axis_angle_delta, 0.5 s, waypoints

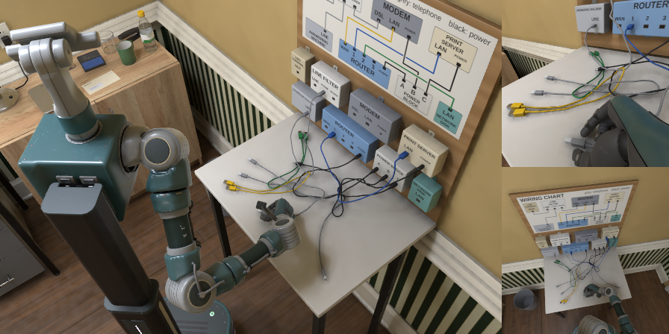R 210 -372 20, 33 58 -74, 87 -49 0, 9, tips 15 29 125, 15 64 125, 7 43 74, -10 40 66, -21 40 59. Base. Camera -626 -485 1248, 64 11 -76, 8 -99 -8

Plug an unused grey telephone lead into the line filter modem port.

position: 0.0 0.0 -0.9; rotation: 0.04 0.83 -0.56 0.1; thumb: 0.0 0.0 0.0; index: -0.1 0.0 0.0; middle: 0.0 0.0 0.0; ring: 0.0 0.0 0.0; little: 0.0 0.0 0.0
base: 0.0 0.0 0.0
